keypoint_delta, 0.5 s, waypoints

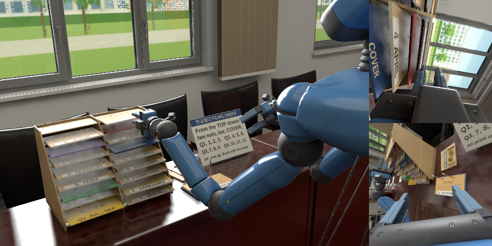R 250 478 1472, -86 51 0, 42 69 59, 94. L -206 406 1395, -58 0 81, 0 -100 0, 20. Base. Camera 1509, -1 30 95, 100 3 0

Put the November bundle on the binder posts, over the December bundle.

R500499501 L492492500500500500500500500 B500499500
